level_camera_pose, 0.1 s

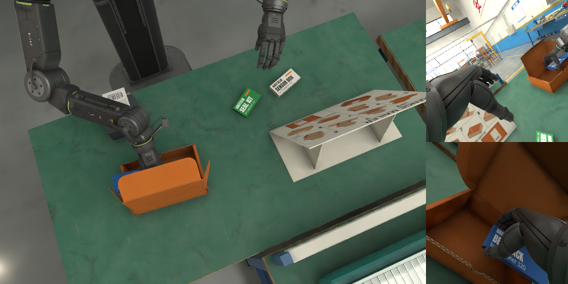R -154 1040 236, 9 99 -9, 31 -12 -94, 50, tips 12 8 104, 18 70 106, 4 70 105, -11 70 102, -23 66 92. L 131 823 511, -19 89 -41, -4 41 91, 75, tips 12 4 105, 18 -83 106, 3 -83 105, -11 -83 102, -23 -82 89. Base. Camera 1927, 0 95 30, 100 0 0
R461760309509599491531488406050t500500500i500500500m500500500r500500500l500500500 L533706378481589459496541591075t500500500i500500500m500500500r500500500l500500500 B500500500

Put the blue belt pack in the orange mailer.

R464770306506600498528497404013t501525496i500486499m500491499r500497500 Ll499498500
